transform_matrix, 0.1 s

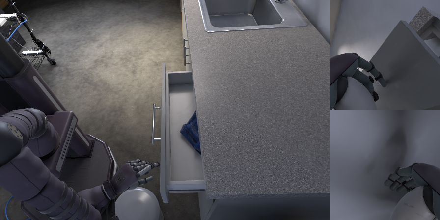R 376 -57 1156, 29 95 -9, 86 -30 -41, 114, tips 15 -24 137, 21 109 141, 4 109 141, -13 110 136, -28 111 118. L 200 643 769, -43 71 -55, 29 -47 -83, 44, tips 15 0 139, 14 -83 141, 7 -35 80, -9 -32 70, -22 -32 63. Camera 465 734 1489, -61 -6 -79, 0 100 -7
right matrix: 0.415 0.863 0.288 0.376 -0.041 -0.298 0.954 -0.057 0.909 -0.408 -0.088 1.156; gripper: 0.114; thumb: 0.015 -0.024 0.137; index: 0.021 0.109 0.141; middle: 0.004 0.109 0.141; ring: -0.013 0.110 0.136; little: -0.028 0.111 0.118
left matrix: 0.854 0.290 -0.432 0.200 0.521 -0.473 0.711 0.643 0.002 -0.832 -0.555 0.769; gripper: 0.044; thumb: 0.015 0.000 0.139; index: 0.014 -0.083 0.141; middle: 0.007 -0.035 0.080; ring: -0.009 -0.032 0.070; little: -0.022 -0.032 0.063

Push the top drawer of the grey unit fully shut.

right matrix: 0.415 0.863 0.288 0.376 -0.042 -0.299 0.953 -0.057 0.909 -0.408 -0.088 1.156
left matrix: 0.916 0.220 -0.334 0.201 0.400 -0.502 0.767 0.712 0.001 -0.837 -0.548 0.770; gripper: 0.045; index: 0.017 -0.086 0.140; ring: -0.009 -0.033 0.070; little: -0.022 -0.032 0.062
